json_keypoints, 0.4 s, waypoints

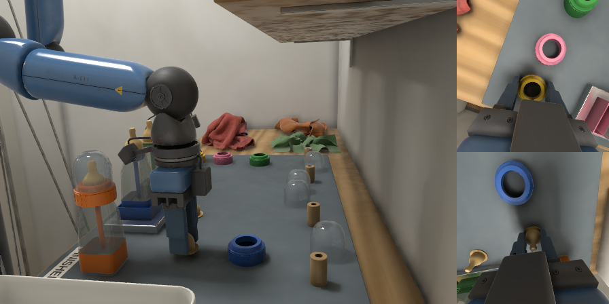R 527 -246 37, 0 0 -100, -7 -100 0, 31. L 407 293 29, 33 8 -94, 22 -98 0, 55. Base. Camera 700 -765 306, -18 95 -24, 98 17 -5
{"right": {"points": [526.4, -246.5, 157.0, 528.8, -221.0, 37.1, 525.1, -271.8, 37.0]}, "left": {"points": [367.1, 283.6, 142.0, 415.1, 256.3, 29.0, 398.7, 329.4, 29.2]}, "base": [0.0, 0.0, 0.000]}

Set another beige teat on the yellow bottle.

{"right": {"points": [488.3, -116.8, 243.9, 482.9, -93.4, 123.7, 494.8, -141.1, 124.0]}, "left": {"points": [366.9, 283.8, 141.9, 414.7, 257.8, 29.0, 398.9, 328.1, 29.1]}, "base": [0.1, -0.1, 0.000]}
